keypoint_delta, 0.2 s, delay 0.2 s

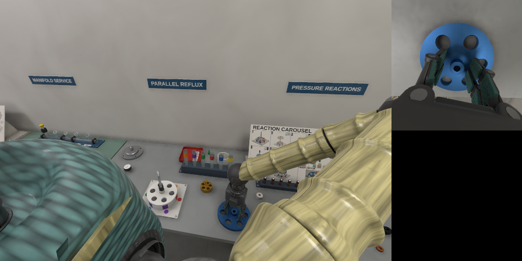R 147 757 502, 0 100 -1, 89 -1 -45, 50. Base. Camera 789, -2 54 84, 100 4 0

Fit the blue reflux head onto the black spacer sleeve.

R500499499533500484465501518 B500500500
